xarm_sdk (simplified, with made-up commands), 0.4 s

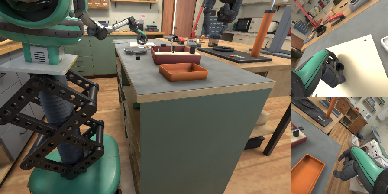R 561 -256 1035, -1 1 -100, 100 -2 -1, 22, tips 15 21 125, 15 73 126, 7 44 74, -10 40 66, -21 39 59. L 536 667 861, 3 -3 -100, -95 -31 -2, 11, tips 19 -28 107, 18 -64 108, 6 -45 63, -10 -42 56, -22 -41 51. Base. Camera 233 -687 1057, 21 86 -47, 97 -24 1
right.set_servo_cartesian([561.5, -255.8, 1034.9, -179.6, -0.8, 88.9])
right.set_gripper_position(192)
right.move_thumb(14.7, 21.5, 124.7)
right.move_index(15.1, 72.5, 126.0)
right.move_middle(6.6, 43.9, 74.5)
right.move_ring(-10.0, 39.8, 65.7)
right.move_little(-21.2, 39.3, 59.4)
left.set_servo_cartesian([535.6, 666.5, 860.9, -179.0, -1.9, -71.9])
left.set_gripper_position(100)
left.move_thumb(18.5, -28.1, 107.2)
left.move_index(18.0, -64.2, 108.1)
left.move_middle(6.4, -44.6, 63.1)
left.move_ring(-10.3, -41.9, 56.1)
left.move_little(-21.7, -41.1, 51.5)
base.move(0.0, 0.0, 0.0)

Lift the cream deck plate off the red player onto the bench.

right.set_servo_cartesian([561.3, -255.9, 1034.9, -179.6, -0.8, 88.9])
right.set_gripper_position(188)
right.move_thumb(14.8, 21.5, 124.7)
right.move_index(15.0, 72.6, 125.9)
right.move_ring(-10.0, 39.8, 65.8)
right.move_little(-20.7, 39.4, 59.4)
left.set_servo_cartesian([535.9, 664.9, 857.3, -179.0, -1.8, -71.9])
left.set_gripper_position(0)
left.move_thumb(18.5, -51.2, 94.1)
left.move_index(22.0, -43.2, 94.5)
left.move_middle(6.5, -44.7, 63.0)
left.move_ring(-10.5, -42.1, 55.7)
left.move_little(-21.7, -42.1, 50.5)
base.move(0.1, -0.1, 0.0)
